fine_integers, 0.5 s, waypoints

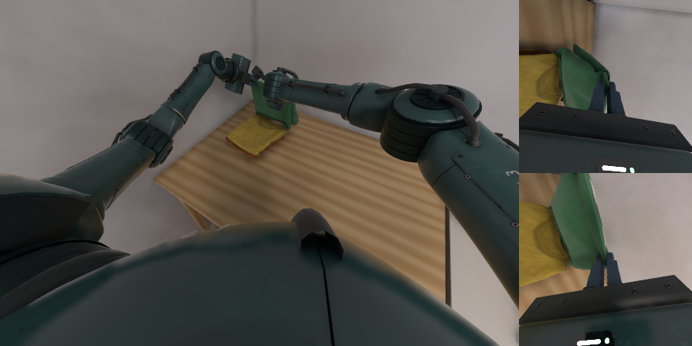R 707 75 960, 87 -4 -50, 48 -24 85, 7. L 768 211 957, 77 -37 -53, 48 -22 85, 7. Base. Head 14 53. Camera 102 18 1276, 59 15 -79, 25 -97 0
70701,7526,95972,18080,13791,10048,698,76767,21135,95741,18567,11735,6481,742,0,0,0,2482,9187

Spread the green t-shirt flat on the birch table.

68510,8609,94430,18128,13856,9969,716,74576,22229,94331,18571,11742,6485,658,11,9,4,2483,9184
